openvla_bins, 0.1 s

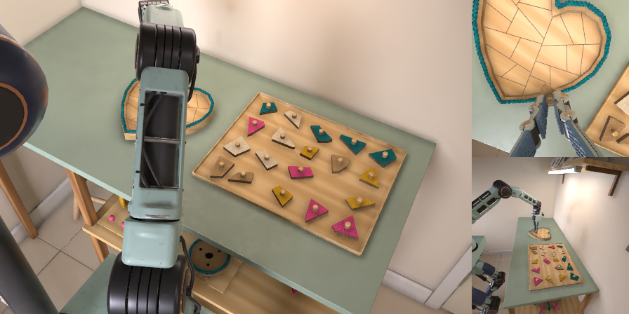R -188 -132 1261, -3 66 75, 98 -13 16, 12. Base. Camera 974, 4 -66 -75

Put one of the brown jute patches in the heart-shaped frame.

122 128 132 128 126 126 0 128 128 128
